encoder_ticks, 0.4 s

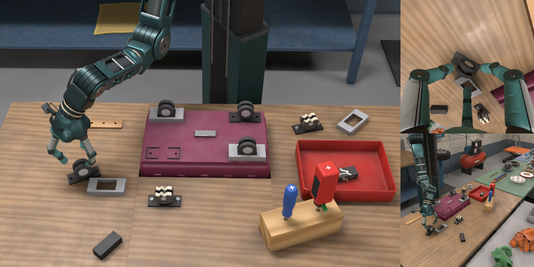R joints -29 20 88 -25 -76 -141, 506 189 83, 0 0 -100, -98 17 0, 60, tips 0 -38 153, 34 19 152, -33 19 152. Torso joints 803. Base. Camera 698 1139 1096, -36 -60 -72, -85 52 -1
1713,2275,3044,1765,1183,439,60,0,-38,153,34,19,152,-33,19,152,803,0,0,2048

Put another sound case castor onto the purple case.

1718,2288,3017,1766,1198,440,61,0,-39,153,34,20,152,-33,19,152,803,0,0,2048
